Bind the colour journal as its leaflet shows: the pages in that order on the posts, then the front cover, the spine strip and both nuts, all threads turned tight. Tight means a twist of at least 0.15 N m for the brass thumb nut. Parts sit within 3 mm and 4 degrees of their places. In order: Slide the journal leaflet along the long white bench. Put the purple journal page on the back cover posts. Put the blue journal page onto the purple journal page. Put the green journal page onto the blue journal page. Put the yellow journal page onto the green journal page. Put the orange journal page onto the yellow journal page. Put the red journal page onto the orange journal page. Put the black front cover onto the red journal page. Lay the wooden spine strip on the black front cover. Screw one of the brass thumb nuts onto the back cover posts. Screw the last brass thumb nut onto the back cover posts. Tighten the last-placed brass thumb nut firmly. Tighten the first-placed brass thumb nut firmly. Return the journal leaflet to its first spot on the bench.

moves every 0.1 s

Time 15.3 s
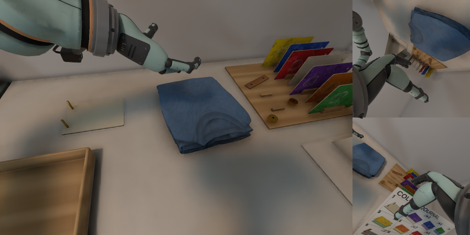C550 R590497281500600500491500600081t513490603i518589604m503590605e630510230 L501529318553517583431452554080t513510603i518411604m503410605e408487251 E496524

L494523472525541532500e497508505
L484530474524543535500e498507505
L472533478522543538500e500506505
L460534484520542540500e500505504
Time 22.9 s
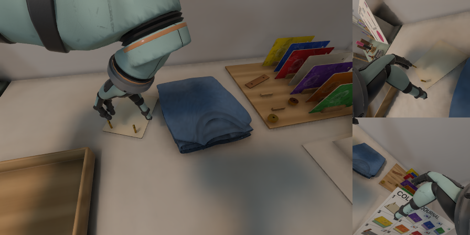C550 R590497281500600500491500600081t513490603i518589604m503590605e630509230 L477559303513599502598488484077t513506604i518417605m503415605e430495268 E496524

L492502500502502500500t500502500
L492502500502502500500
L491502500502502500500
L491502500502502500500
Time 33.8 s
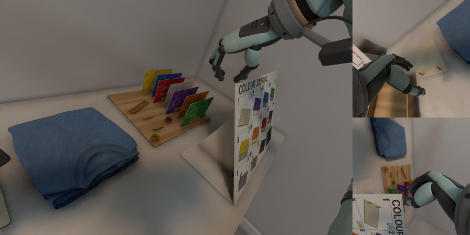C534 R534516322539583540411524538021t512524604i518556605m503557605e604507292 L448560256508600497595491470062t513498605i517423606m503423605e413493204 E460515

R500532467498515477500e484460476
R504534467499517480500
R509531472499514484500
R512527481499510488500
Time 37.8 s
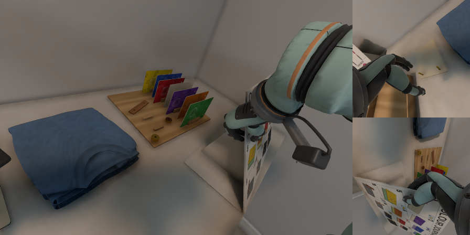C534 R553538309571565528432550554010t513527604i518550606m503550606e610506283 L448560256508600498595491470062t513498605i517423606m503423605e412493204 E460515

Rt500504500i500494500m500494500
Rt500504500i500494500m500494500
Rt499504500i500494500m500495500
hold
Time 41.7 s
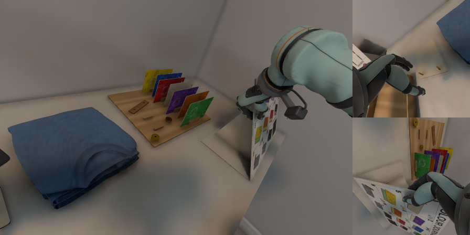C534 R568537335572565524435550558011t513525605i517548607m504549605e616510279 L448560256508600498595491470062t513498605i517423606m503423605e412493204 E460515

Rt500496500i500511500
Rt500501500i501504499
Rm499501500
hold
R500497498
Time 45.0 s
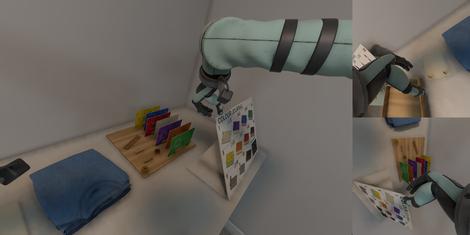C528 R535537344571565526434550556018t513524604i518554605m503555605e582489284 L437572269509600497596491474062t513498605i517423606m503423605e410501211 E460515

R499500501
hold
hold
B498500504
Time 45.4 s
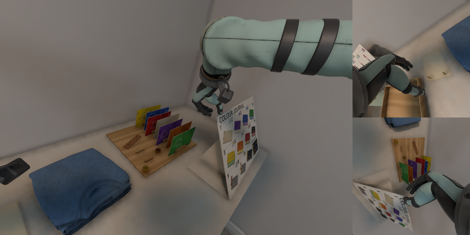C528 R536537343571565526434550555018t513524604i518554605m503555605e583489283 L437572268509600497596491473062t513498605i517423606m503423605e410500209 E460515

B493499515
B485497531
B478495546
B473494558
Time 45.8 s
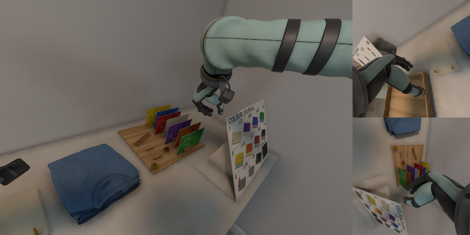C528 R536537343571565526434550555018t513524604i518554605m503555605e584488282 L437572268509600497596491473062t513498605i517423606m503423605e411500209 E460515

B470494565
B468493568
B469493566
B472494560
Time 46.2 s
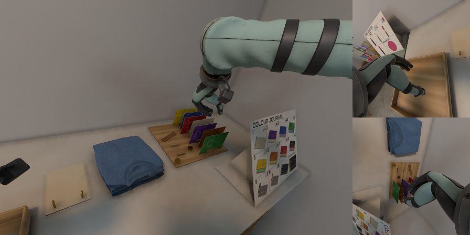C528 R536537343571565526434550556018t513524604i518554605m503555605e583489283 L437572268509600498596491473062t513498605i517423606m503423605e410500210 E460515

B477495550
B483497536
B491498519
B497496511
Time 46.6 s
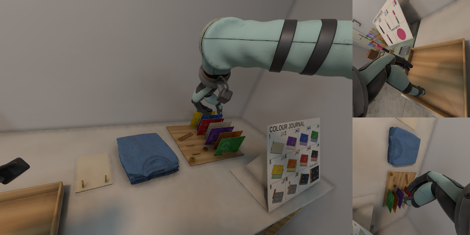C528 R535537344571565526434550556018t513524604i518554605m503555605e582489284 L437572269509600498596491473062t513498605i517423606m503423605e410501211 E460515

B500486520
B502474535
R505499500500500500500 B503467545
B502468543
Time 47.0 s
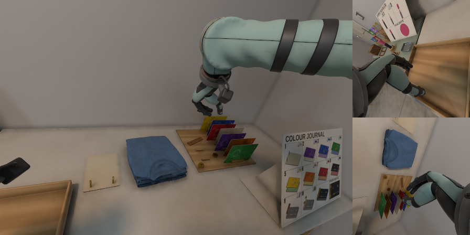C528 R536537343571565526434550556018t513524604i518554605m503555605e583489283 L437572268509600498596491473062t513498605i517423606m503423605e411500210 E460515

B501478530
hold
hold
hold
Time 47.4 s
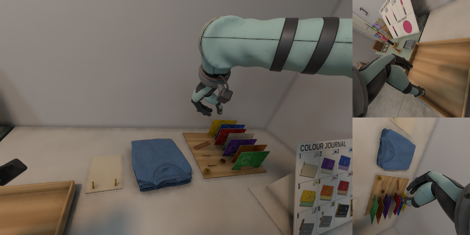C528 R535537343571565526434550556018t513524604i518554605m503555605e582488282 L436572268509600497596491473062t513498605i517423606m503423605e409500209 E460515

hold
hold
hold
hold
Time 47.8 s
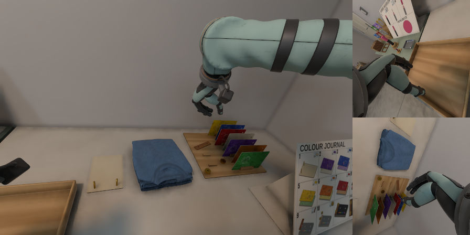C528 R536537343571565526434550556018t513524604i518554605m503555605e583489283 L437572268509600497596491473062t513498605i517423606m503423605e410500210 E460515

hold
hold
hold
R501497500501500501500
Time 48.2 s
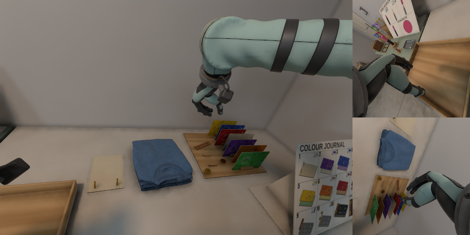C528 R536537343571565526434550556018t513524604i518554605m503555605e583489283 L437572268509600498596491473062t513498605i517423606m503423605e410500210 E460515

R504484511506503505500
R512456531517508513500
R529424550529514522500e522512501
R554402558537520528500e529518504
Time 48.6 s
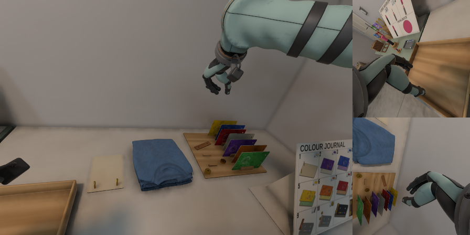C528 R539524353564570532433530568018t513524604i518554605m503555605e589491282 L437572268509600498596491473062t513498605i517423606m503423605e410500210 E460515

R578400554539525530500e529521505
R588415540535525527500e524521506
R578442525526521520500e517518506
R549468512515513511500e509510505
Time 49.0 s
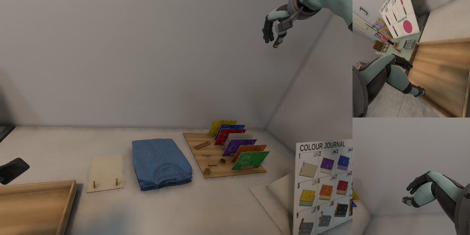C528 R574485376545574550466462586018t513524604i518554605m503555605e599500285 L437571268509600498596491473062t513498605i517423606m503423605e410500210 E460515

R519486503507506503500
R503495498
hold
hold
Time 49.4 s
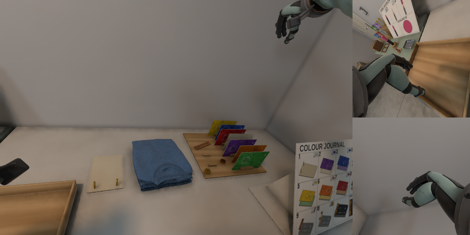C528 R579482378546572552472456585018t513524604i518554605m503555605e600501285 L437572268509600498596491473062t513498605i517423606m503423605e410500210 E460515

hold
hold
R501499498
hold
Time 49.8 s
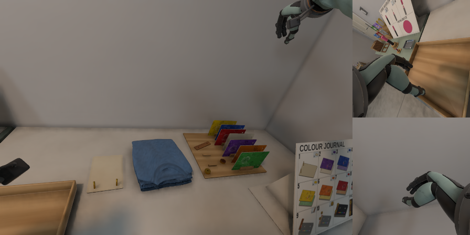C528 R579482378546572552472456585018t513524604i518554605m503555605e600501285 L437572268509600497596491473062t513498605i517423606m503423605e410500210 E460515

hold
L500499498500499499500t500501500i500499500m500501500
R500497499502496501500 L498498496502496492500t500495500i500505500m500506500
R499495501503491502500 L497498494504492485500t500489500i500511500m500512500
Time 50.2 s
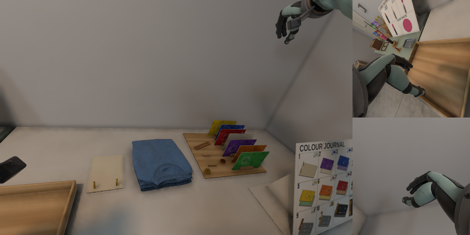C528 R579482378544572554470455584018t513524604i518554605m503555605e601502285 L437572268514599499596486476061t513498605i517424606m503425605e408501208 E460515

R499493502504489502500 L497498494505488479500m500512500
R499493502505487503500 L498497495505485476500t500490500i500511500m500512500
R499493503506486503500 L500496498505484476500t500490500i500512500m500510500
R500493505506486503500 L504496503505484477500t500490500i500506500m500505500
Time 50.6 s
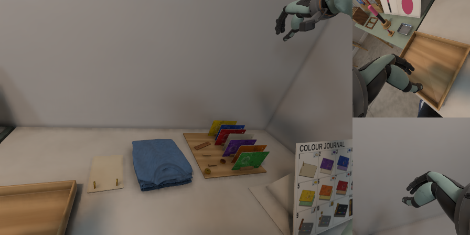C528 R578480380531570564459449575018t513524604i518554605m503555605e606510290 L437571267541591511591460491037t513487605i517436606m503438605e398510198 E460515

R500494505505486503500 L508494508504482477500t500497500i501506500m500504500
R499494504504487503500 L511492513503481478500t500496500
R498493503503491503500 L516491519503480479500t500497499i500505499m500502500
R498495503500495503500 L520490524504479480500t500497500i500501500
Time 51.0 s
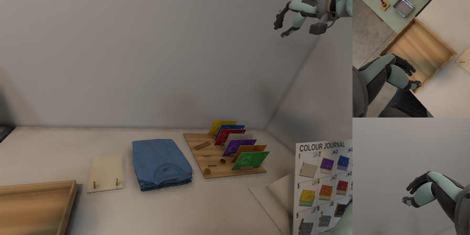C528 R577477383513566574447441561018t513524604i518554605m503555605e606515294 L443567274564569534570429513023t513480605i518444606m503443605e395517198 E460515

R498498503496500503500e491494504 L524489529504478482500
R498499502493505503500 L528488533503477484500
R496497500491508502500 L533487536504476486500
R495497500490510502500 L537486538505474488500e519499537
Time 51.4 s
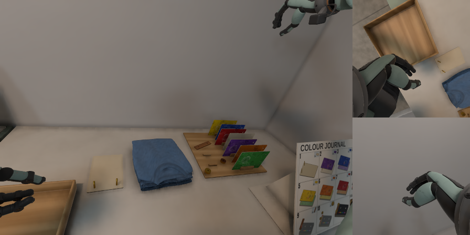C528 R576477385514574566453446570018t513524604i518554605m503555605e601507292 L455562290562551559543414529021t513478605i518444606m503444605e398521209 E460515

R494498500490511503500 L540488538505472491500
R495499501489511503500 L541490538505472494500
R496499501490510502500 L542492534506472497500
R495499501492509502500 L541495529507472500500
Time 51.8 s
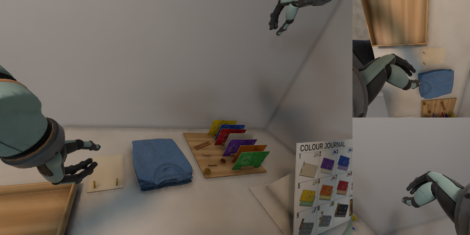C528 R574477386521584550467458584018t513524604i518554605m503555605e589496290 L471558308537541583520409536021t513478605i518444606m503444605e412517227 E460515

R497498499494507501500 L534497521507477502500
R498498498496504501500 L525497514506484503500
R498497498498502501500 L514498506504491502500
R499498498
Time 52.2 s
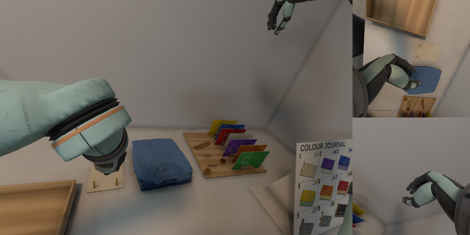C528 R573477386523588542474464589018t513524604i518554605m503555605e581493291 L481557315513535593513407534021t513478605i518444606m503444605e426513237 E460515

hold
hold
hold
R501495496e501499503 L501494498e502498500
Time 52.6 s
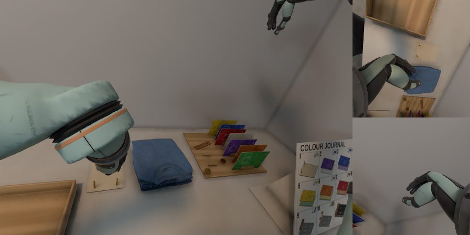C528 R573477386523588542474463589018t513524604i518554605m503555605e581493292 L482557315513535593513407533021t513478605i518444606m503444605e426513237 E460515

R502488495e502493502 L501488498e504492499
R502481495e502485500 L501482497e505486497
R502477495501500500500e502478498 L501477497e506481495
R502474495e497475498 L500474497500500501500e507479494
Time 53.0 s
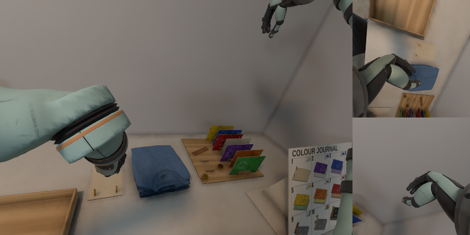C526 R570479389523587543474463589018t513524604i518554605m503555605e579496295 L479558319512535593513407533021t513478605i518444606m503444605e425515238 E460515

R500471497e486475502 L500471498e507478494
R499474499e489477502 L499474499e506479494
R498477499e494478500 L499477499e506479494
R500478498e494478500 L499478499e506480495
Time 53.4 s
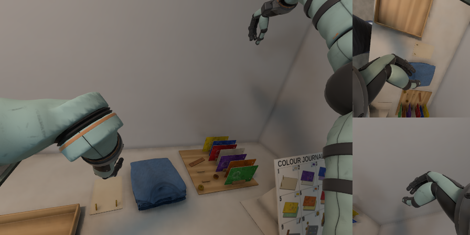C524 R564481395522587543473463589018t513524604i518554605m503555605e570498301 L473560324511535593513407534021t513478605i518444606m503444605e423517240 E460515

R500478498e492480501 L500478498e505481495
R499478498e490481502 L500478498501500500500e506481496
R499480498e493481501 L500480499e506482496
R499480498e489483502 L499481499e506483496
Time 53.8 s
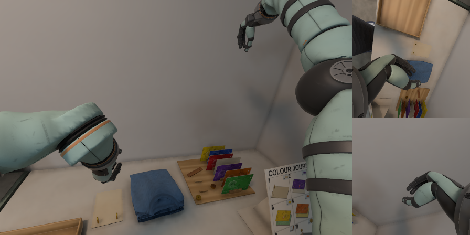C522 R559484400522587543473463589018t513524604i518554605m503555605e562501306 L469563329510535593513407533021t513478605i518444606m503444605e421520243 E460515

R499479498e488485503 L499480499e505483496
R498477498e494483501 L499478499e506481496
R502474495501500501500e500480498 L499477498e506480496
R506470491e504478495 L500478498500500499500e506481497
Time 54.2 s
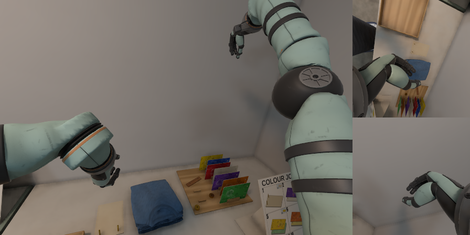C520 R555486405522587544472462588018t513524604i518554605m503555605e556502310 L464566333510535593513407533021t513478605i518444606m503444605e420522244 E460515

R508467488501500502500e506476493 L500478498e506481497
R507468489501500502500e507476493 L499480499e506482498
R505475491501500501500e513477493 L499485499e506484499
R503485494e511485496 L499490499499500500500e504490500
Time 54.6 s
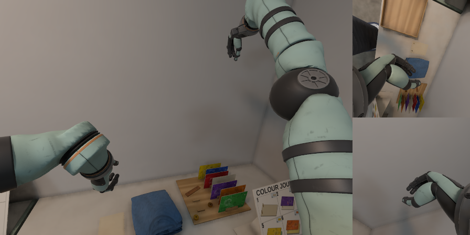C518 R554484406519587546473459587018t513524604i518554605m503555605e556504312 L460569338510535593512407533021t513478605i518444606m503444605e418526247 E460515

R501494497e503495499 L499496499
hold
R499498497
hold
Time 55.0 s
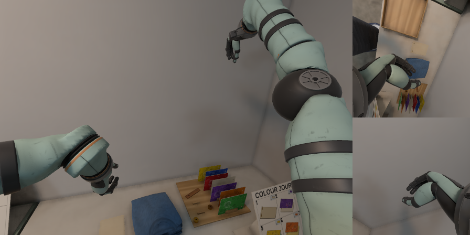C518 R554485406519587546473460588018t513524604i518554605m503555605e557504311 L459571339510536593512407535021t513478605i518444606m503444605e418527248 E460515

hold
L501497497
R502496496501501499500
R504491495503503497500
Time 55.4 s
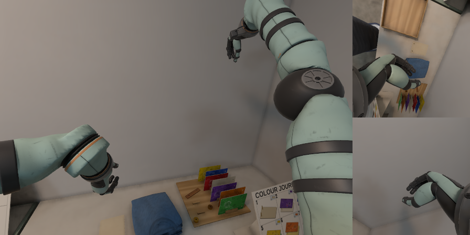C518 R554484406520586546474459587018t513524604i518554605m503555605e557504312 L459571339510536593512407534021t513478605i518444606m503444605e418527248 E460515

R507484493505505493500
R513476491508507489500
R518469488511509486500
R523463484514511484500
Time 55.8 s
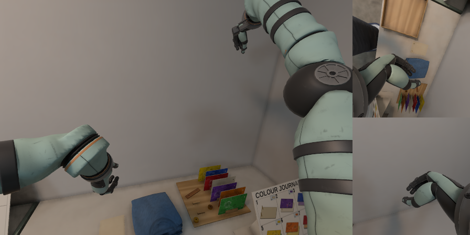C518 R561475403537576553476453585018t513524604i518554605m503555605e560501308 L459571339510536593512407534021t513478605i518444606m503444605e418527248 E460515

R528460481517512481500e520489480
R532461480518513478500e523490477
R534464479517512476500e526492477
R534470479516510476500e529496476
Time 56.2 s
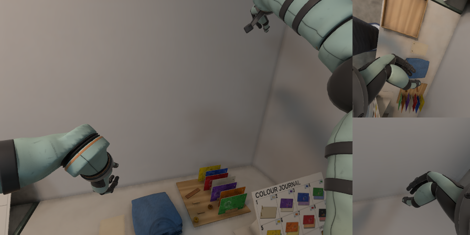C518 R575458396567545559474440575018t513524604i518554605m503555605e571497298 L459571339510536593512407534021t513478605i518444606m503444605e418527248 E460515

R535481482515507478500e531500476
R535495486512503480500e533505476
R533511492509500484500e535510478
R529528498505496489500e535515482
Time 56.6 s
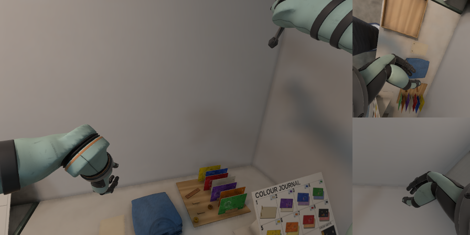C518 R590455392578511561459436565018t513524604i518554605m503555605e586499288 L459571339510536593512407534021t513478605i518444606m503444605e418527248 E460515

R522542504501492493500e533520485
R513553507498488497500e530523489
R501561509495485499500e527524492
R489565509493484500500e524524495
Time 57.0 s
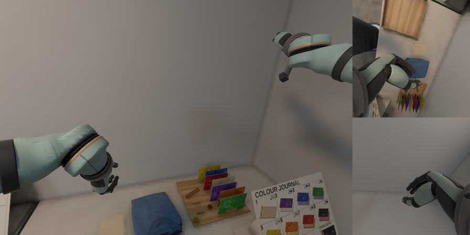C518 R595478396566507574443440556018t513524604i518554605m503555605e600509282 L459570339510536593512407534021t513478605i518444606m503444605e417527248 E460515

R480564507492483501500e520523498
R474560504492483502500e516522500
R470554501492483503500
R470545498493485503500
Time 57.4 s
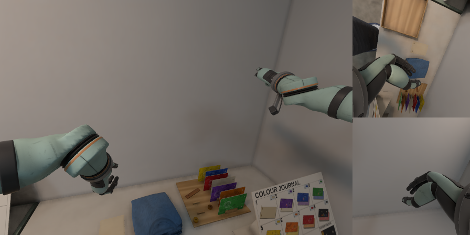C518 R583506399545517588431444546018t513524604i518554605m503555605e607519281 L459571339510536593512407534021t513478605i518444606m503444605e417527248 E460515

R475534496494488502500
R481523495496491501500
R488512496497495501500
R495504497
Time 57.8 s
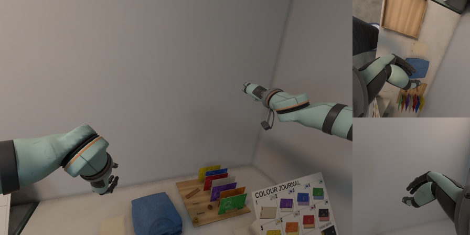C518 R574517398532523592426445539018t513524604i518554605m503555605e610523282 L459571339510536593512407534021t513478605i518444606m503444605e417527248 E460515

R499499498500499500500
hold
hold
hold
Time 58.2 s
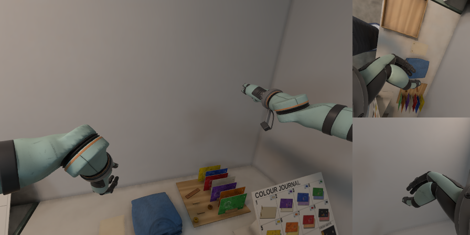C518 R573518398531524592426445539018t513524604i518554605m503555605e610524282 L459571339510536593512407534021t513478605i518444606m503444605e418527248 E460515

hold
hold
R500497497
hold
R499497498
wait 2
R500500498 L500500499
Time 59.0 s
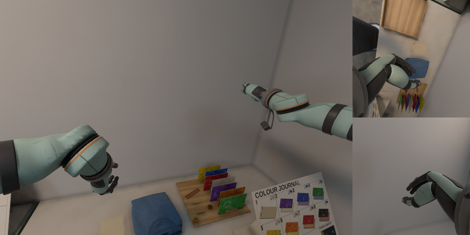C518 R573518398531523592426445539018t513524604i518554605m503555605e610524282 L459571339510536593512407534021t513478605i518444606m503444605e418527248 E460515

R500505499e498505502 L499506499e500508502
R499511500e496512502 L499513499e498515504
R498518500499500500500e496520502 L499520499e496521505
R498523500e498525501 L499524500500500499500e496524506
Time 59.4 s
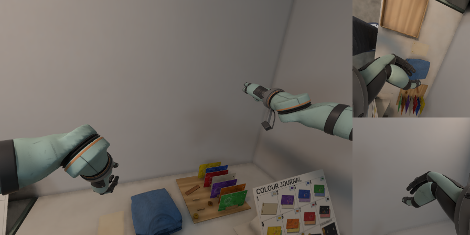C518 R575518396531524592426446539018t513524604i518554605m503555605e610523281 L461571338510536593512407534021t513478605i518444606m503444605e418527248 E460515

R499524499e498526501 L499524499e495524506
R500522498e498525500 L500522498e496523506
R500519497e497523500 L500519498e496522506
R500517497e496522500 L500518498e496521506
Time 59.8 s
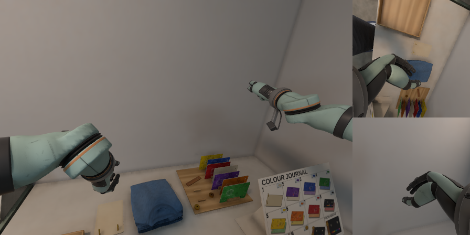C520 R578518392531524592426446540018t513524604i518554605m503555605e613523276 L464572334511536593512407535021t513478605i518444606m503444605e419526246 E460515

R500517498e495522501 L500518498e496521506
R500518499e495523501 L500518498e496522507
R500519499e497527501 L500519498e496523507
R501518498e501538503 L500518499e496522507
